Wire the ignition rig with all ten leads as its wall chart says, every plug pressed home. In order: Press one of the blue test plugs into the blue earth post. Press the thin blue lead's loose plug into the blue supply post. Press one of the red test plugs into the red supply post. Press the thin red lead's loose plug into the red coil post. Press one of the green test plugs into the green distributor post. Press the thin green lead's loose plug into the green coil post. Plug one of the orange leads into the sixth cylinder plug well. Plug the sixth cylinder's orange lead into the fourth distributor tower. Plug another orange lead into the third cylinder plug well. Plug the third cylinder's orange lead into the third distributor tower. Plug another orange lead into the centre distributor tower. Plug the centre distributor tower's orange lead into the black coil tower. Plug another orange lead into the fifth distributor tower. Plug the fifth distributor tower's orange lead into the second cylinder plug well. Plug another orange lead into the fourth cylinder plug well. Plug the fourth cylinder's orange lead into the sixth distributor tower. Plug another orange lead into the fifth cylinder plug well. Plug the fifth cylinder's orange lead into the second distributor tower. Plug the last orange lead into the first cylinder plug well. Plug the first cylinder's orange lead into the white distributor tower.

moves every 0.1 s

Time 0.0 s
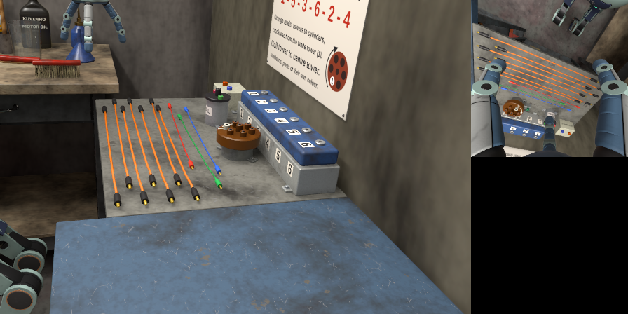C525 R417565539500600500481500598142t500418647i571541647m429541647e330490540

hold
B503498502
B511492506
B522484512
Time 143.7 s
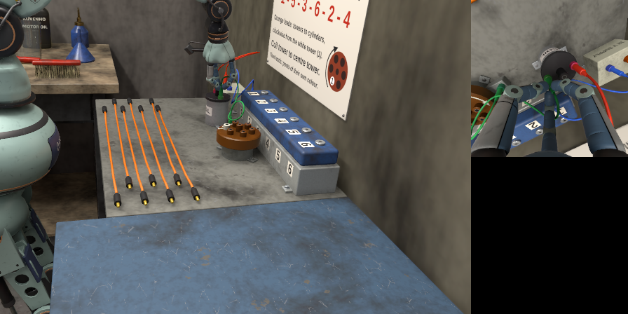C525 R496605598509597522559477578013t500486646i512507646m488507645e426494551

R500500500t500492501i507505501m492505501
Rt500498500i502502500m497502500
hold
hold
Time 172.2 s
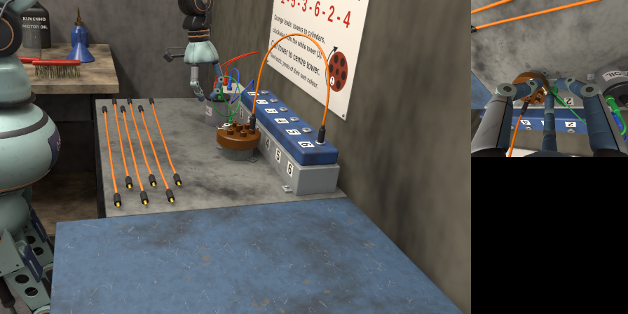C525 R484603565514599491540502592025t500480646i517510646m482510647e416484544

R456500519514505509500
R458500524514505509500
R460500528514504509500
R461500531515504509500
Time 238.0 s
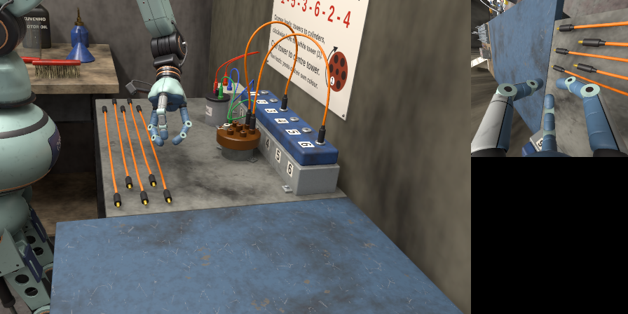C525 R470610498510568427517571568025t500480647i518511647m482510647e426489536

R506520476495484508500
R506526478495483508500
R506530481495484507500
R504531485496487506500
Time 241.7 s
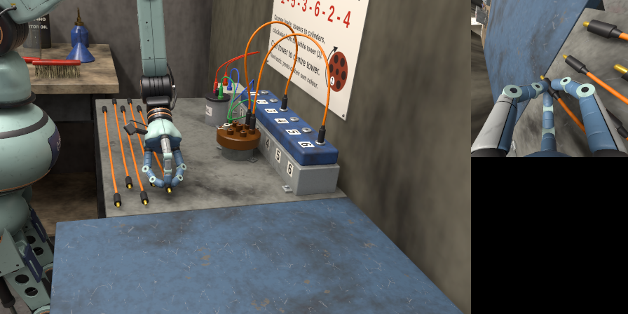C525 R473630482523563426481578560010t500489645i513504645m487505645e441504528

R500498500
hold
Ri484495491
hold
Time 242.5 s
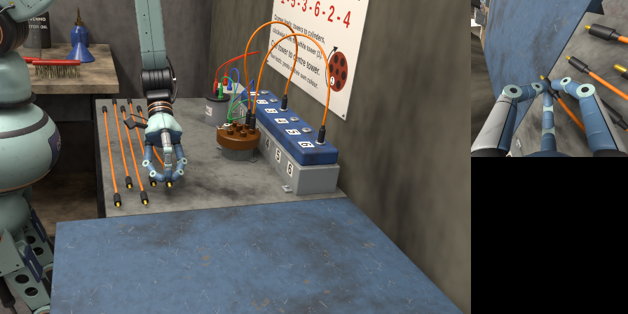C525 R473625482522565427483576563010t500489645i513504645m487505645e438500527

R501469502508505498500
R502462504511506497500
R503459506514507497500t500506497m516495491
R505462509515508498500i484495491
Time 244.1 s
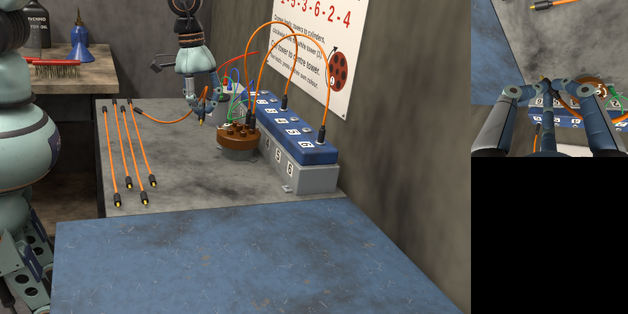C525 R489595513520598495534498594010t500489645i513505645m487505645e409476521

R512500524517508496500
R512501524516508496500
R512501524516508496500
R512501524516508497500
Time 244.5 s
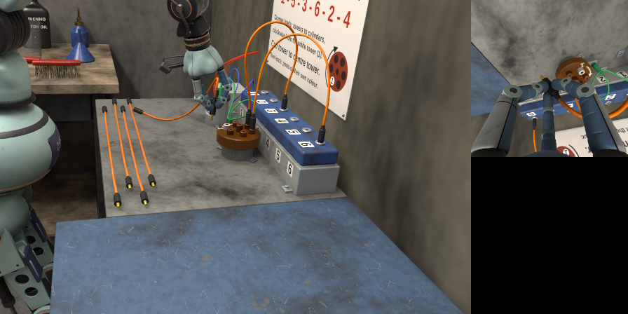C525 R495595524527595514544475586010t500489645i513505645m487505645e411478521

R513502524517508496500
R514504524517508496500
R515505525516508496500
R518509528516508496500
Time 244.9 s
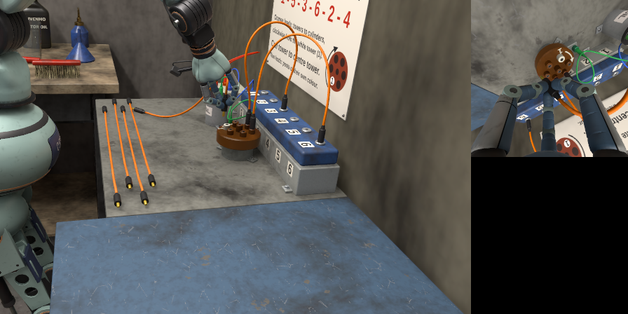C525 R502597535535588532552453571010t500489645i513505645m487505645e416480520

R521513529515507497500
R520514526512506497500
R517513521509505498500
R512509515506503498500
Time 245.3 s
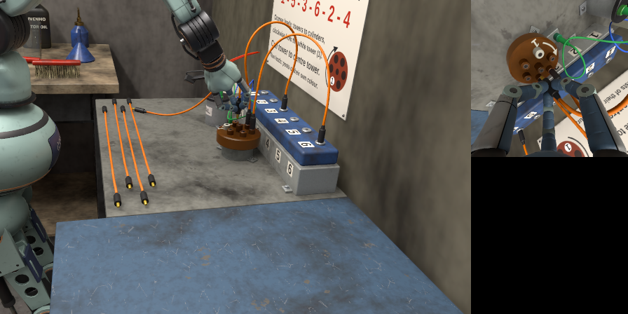C525 R510603545541581542556441558010t500489645i513505645m487505645e424486521

R507506509504501499500
R503503504t500505498
R501501501
hold
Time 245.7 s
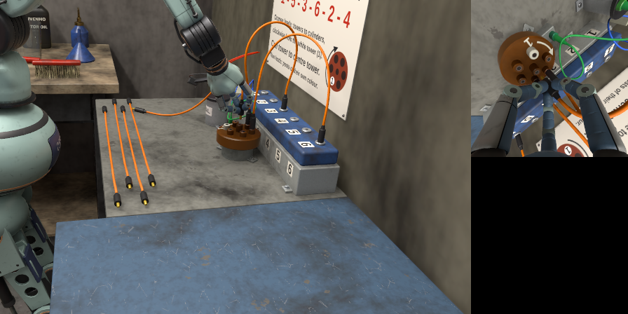C525 R512604547542579544556439557010t500489645i513505645m487505645e427488522

Rt500506497
hold
hold
R500503499501500500500
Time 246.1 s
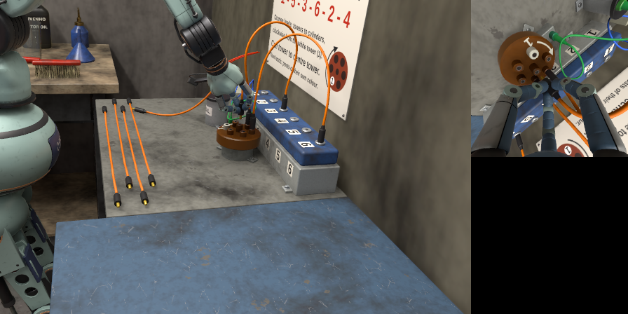C525 R512604547542579544555439557010t500489645i513505645m487505645e427488522

R499506498
R498507497501500501500i482496490
R499506498
R500505500
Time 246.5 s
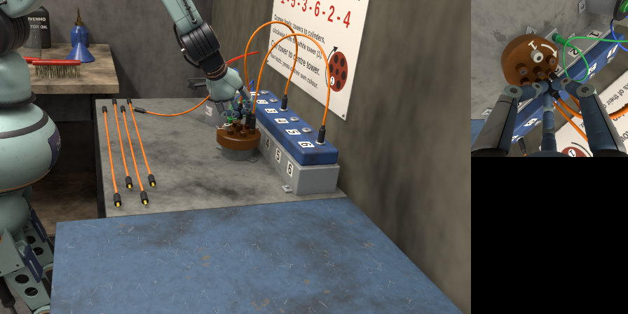C525 R511607546542579545556439556010t500489645i513505645m487505645e428490521

R501505501
R501505501
R500504500
R500502500i483496491
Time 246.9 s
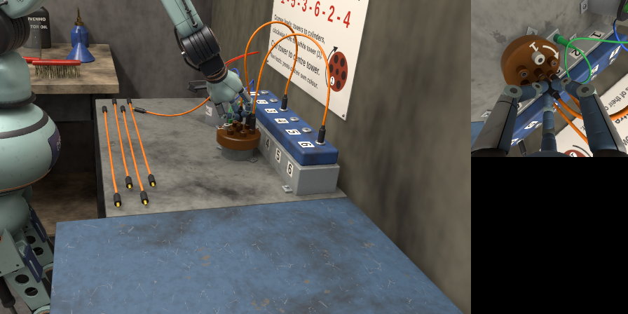C525 R511608546542579545556439556010t500489645i513505645m487505645e429491521

hold
Rt500505498
hold
R500501500t500507496i480495488m520494488
R500504500t500508496i479494488m521493488
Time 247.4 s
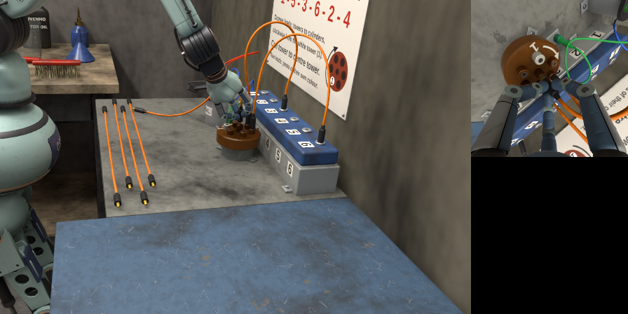C525 R511608546542579545556439556010t500489645i513505645m487505645e429491521

R500506500
R500508500t500508496i478493487m521492487
R500509500m522492487
R500511500t500507496i479494487m521492487
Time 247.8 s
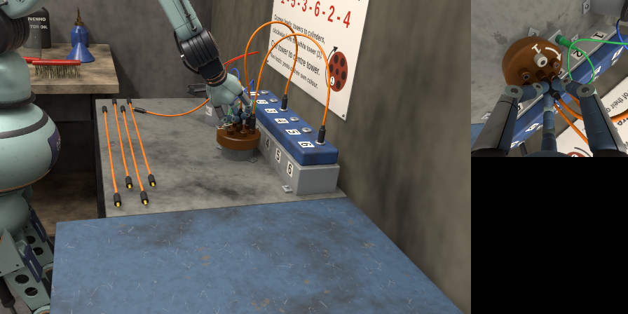C525 R511610546542579545556438556009t500491644i513505645m487505645e431492521

R500512500
R500509501t500505497i479493488m520492488
Rt500506497i475489484m524488484
R500507501t500508496i473488482m526487482
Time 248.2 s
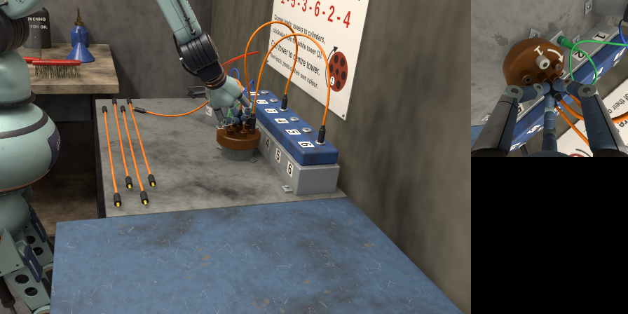C525 R511612546542578545556438555009t500492643i513507644m488507645e431493521

Ri473487482
Rt500506497i479490487m521489487
R500504501t500501499i492496496m508496496
R500502501t500498500i501500500m499500500
R500502501t500496500i502502500m498501500
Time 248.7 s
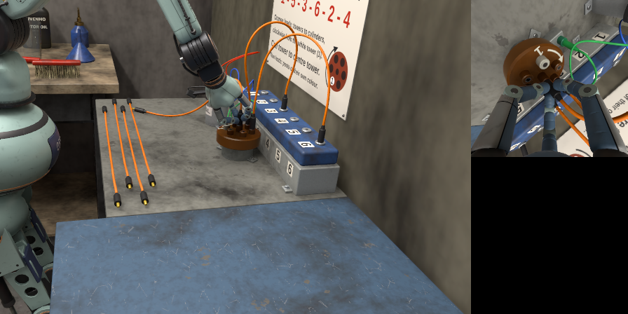C525 R511612546542579545556438556012t500491643i514508645m486508645e431493521

Rt500495500i504502500m496502500
Rt500490502i506504501m494503501
Rt500490503i507504502m493504502
Rt500492502i503502501m497502501
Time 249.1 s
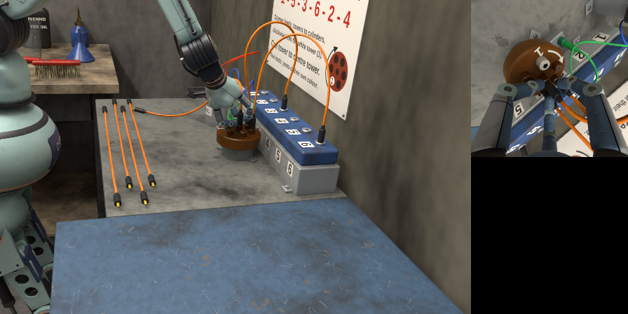C525 R511612546542579545556439556028t500481646i520511646m480511646e431493521

Ri500500501
Rt500498500
hold
Rt500499501
hold
R500499499
R496496496t500505498i492496497m507496497
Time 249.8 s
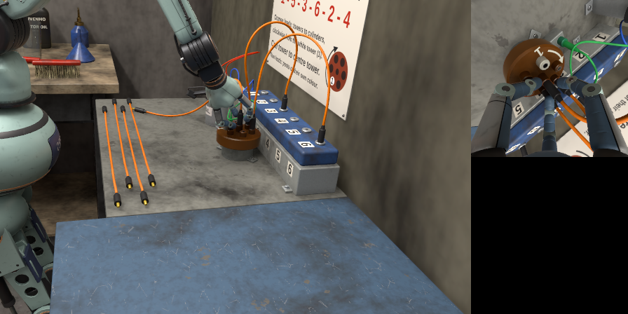C525 R511612546542579545556439556030t500477647i519511647m480512646e431493521

R491493492500498501500t500502500i498499500m503499500
R483488487500496503500t500507497i492495496m508496497
R475484486501494505500t500499501i502501501m499501502
R468483496501490507500
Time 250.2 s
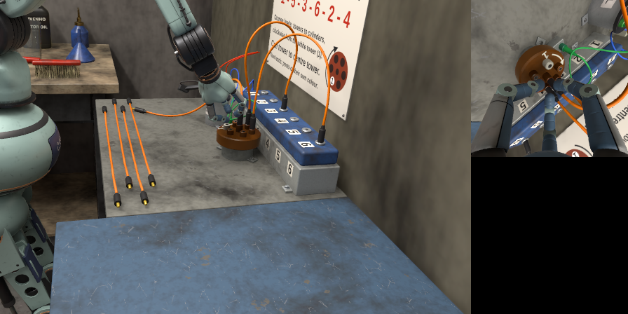C525 R504607542536580548555440558017t500483645i514508644m486509645e426488518

R464486509501487509500
R466491523501486510500
R468497533501486511500
R469500537501486511500
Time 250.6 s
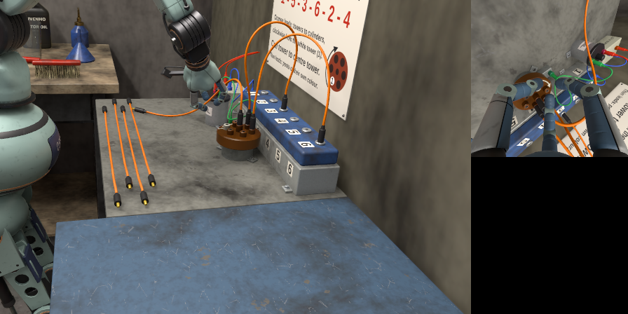C525 R489603551515583554551447568024t500480647i517510646m483510647e422484521

R470500537502486510500
R471500537502487510500
R471500537501487510500
R471500537501486510500
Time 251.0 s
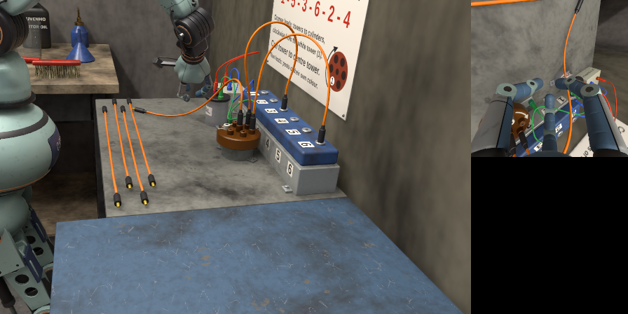C525 R477602565494582556545452575024t500480647i517510646m483510647e422485528

R471501537502486510500
R471502537502486510500
R471502537502487510500
R471504537502487510500
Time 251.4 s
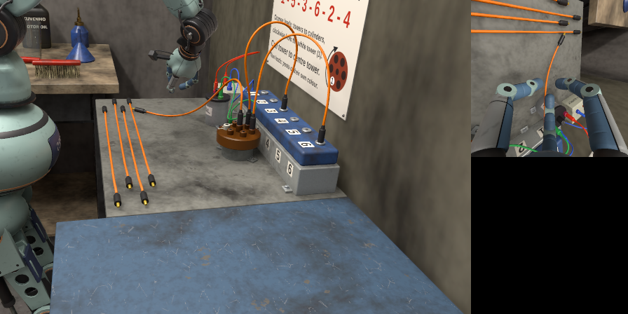C525 R462603584468578554534456583024t500480647i517510646m483510647e425488536

R471506537502486510500
R472508536502487510500
R472512536502487510500
R473517535502487510500
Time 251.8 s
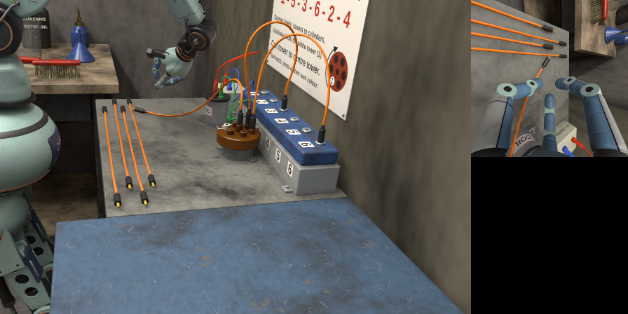C525 R448606600447570547523458588024t500480647i517510646m483510647e429496548

R475523533502487510500
R478532528501488509500
R481539522501490508500
R486538515501492506500
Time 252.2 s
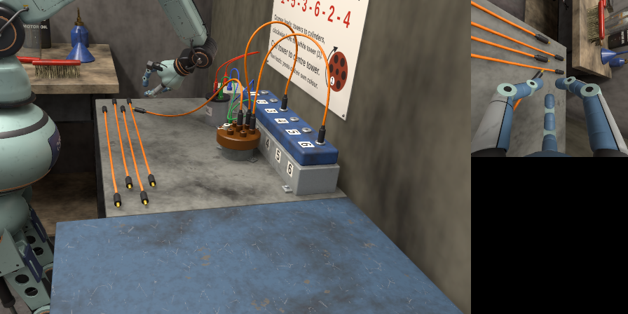C525 R438620612430561536512460591024t500480647i517510646m483510647e436512561

R491532508501495504500
R495522504501497502500
R498514502
R499506500
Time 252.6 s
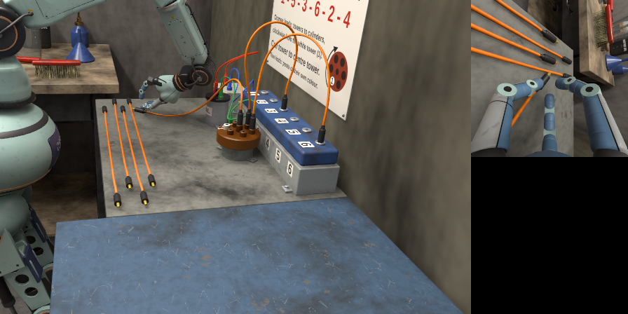C525 R435630614425557533508459591024t500480647i517510646m483510647e440522566

hold
hold
R500500500
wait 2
R497502501
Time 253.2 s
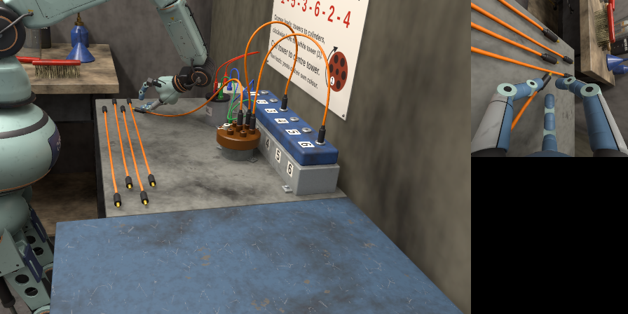C525 R435630614425558533508459591024t500480647i517510646m483510647e440522566

R494505502500499501500
R493509503
R495512502
R497512501
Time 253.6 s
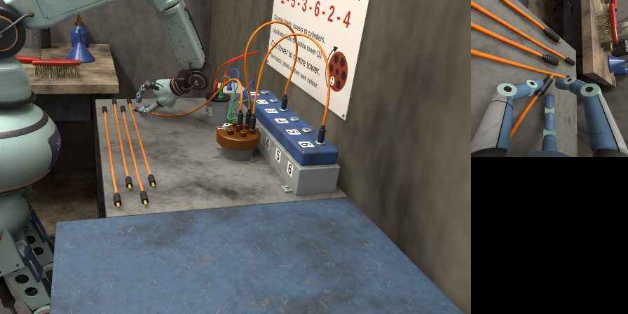C525 R433633615425557532508459591024t500480647i517510646m483510647e440525568

R499509500
R500505500
Rt500503501i497498501m504496500
R500504502
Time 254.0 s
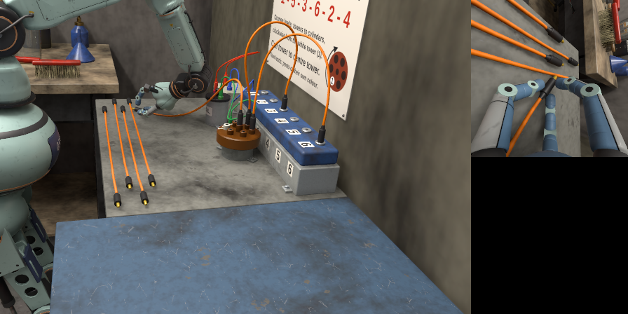C525 R432636615424557532508459591021t500483645i517510646m484511647e440526568

Rt500502501i496498500m504496500
Ri497498498m502497498
Rt500504498i492495495m508493495
Rt500509495i487493492m514489491
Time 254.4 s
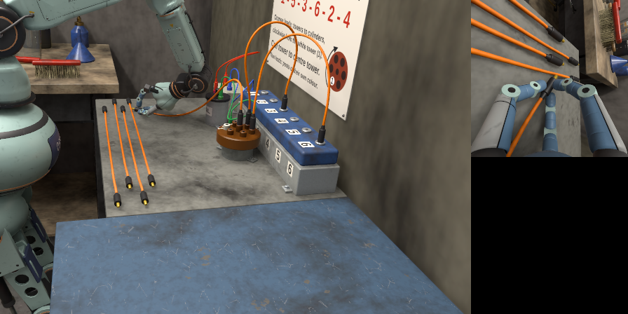C525 R432636615424557532508459591015t500485646i513507646m486510647e440527568

Rt500510494i487493492m515489490
R500502501t500510495i491495495m514488491
hold
Rm513488491
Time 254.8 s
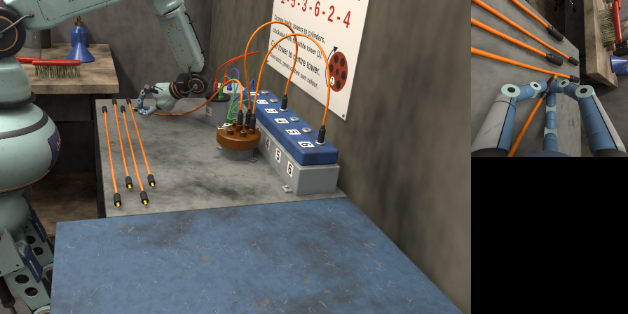C525 R432636615424557532508459591009t500487645i508504643m489510646e440527568

hold
hold
R500498500
R500492500
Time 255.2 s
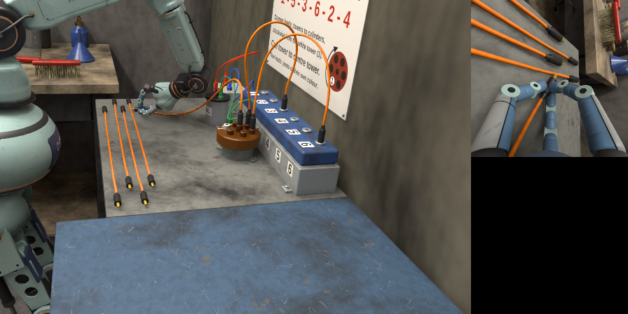C525 R432636615424557532508459591009t500486645i507503643m489510646e440526568

R500484500t500508496i494498497m510488493
R500480500t500507497i497500499m507489495
R500486500
hold
